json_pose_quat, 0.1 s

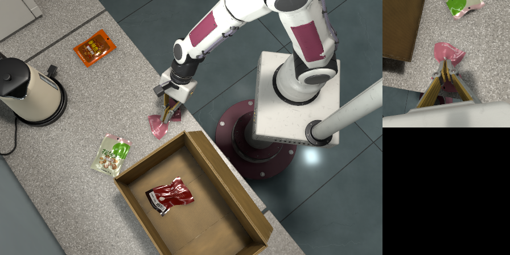R 449 182 893, 23 46 -85, 89 -46 0, 2. Camera 331 487 1966, 3 -25 -97, -99 -12 0
{"arm": {"position": [0.449, 0.182, 0.893], "rotation": [0.141, -0.822, -0.502, -0.229], "gripper": 0.002}}

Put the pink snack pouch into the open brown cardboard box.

{"arm": {"position": [0.450, 0.182, 0.892]}}
